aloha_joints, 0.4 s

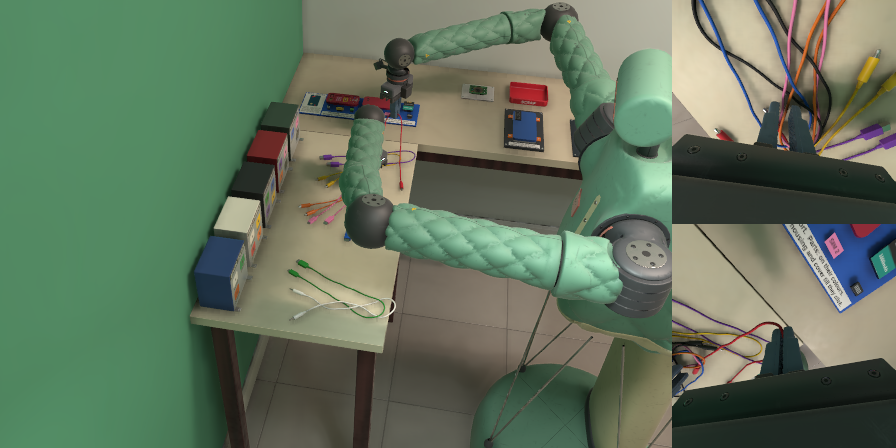R joints 117 83 -119 112 -89 86 -124, 629 -580 95, 0 0 -100, -47 -88 0, 2. L joints 91 -4 -99 83 -88 80 -37, 682 -325 28, 0 0 -100, 83 -56 0, 13. Torso joints 570. Base. Camera 519 1299 1366, 11 -72 -68, -99 -16 1
[1.591, -0.065, -1.736, 1.453, -1.543, 1.404, -0.646, 0.12, 2.036, 1.454, -2.085, 1.960, -1.549, 1.501, -2.158, 0.02, 0.570, 0.000, 0.000, 0.000]

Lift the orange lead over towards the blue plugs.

[1.577, -0.066, -1.742, 1.447, -1.547, 1.394, -0.639, 0.12, 2.036, 1.454, -2.086, 1.960, -1.550, 1.501, -2.158, 0.00, 0.570, 0.000, 0.000, 0.000]
